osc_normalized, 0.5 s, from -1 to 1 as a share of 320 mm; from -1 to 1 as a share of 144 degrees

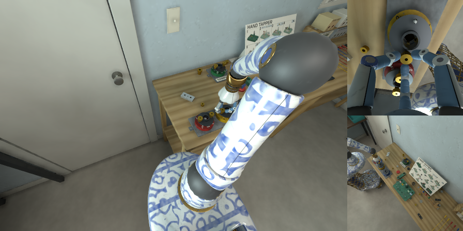R 337 -277 82, 1 -1 -100, -96 28 -1, 24, tips 0 -18 146, 19 11 147, -17 9 146. Base. Head -22 55. Camera 7 124 675, 53 -21 -82, -37 -93 0

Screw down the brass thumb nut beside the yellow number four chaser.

[-0.005, 0.003, 0.000, -0.003, 0.004, 0.337, 0.51, 0.000, -0.019, 0.002, 0.013, 0.008, 0.001, -0.011, 0.009, 0.003, 0.000, 0.000, 0.000, 0.000, 0.000]
